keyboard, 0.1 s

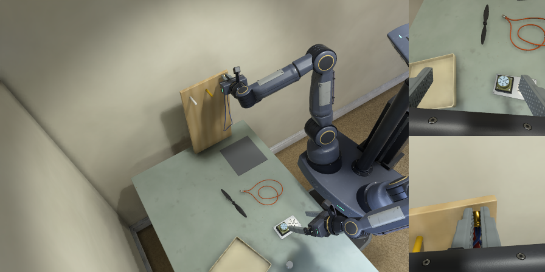R -3 923 1029, -35 29 89, 93 0 36, 8. L 256 1168 434, -66 65 38, 71 36 61, 110. Base. Camera 1425, -8 79 60, 99 11 0

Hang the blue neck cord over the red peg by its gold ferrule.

R> d1 f5 x8
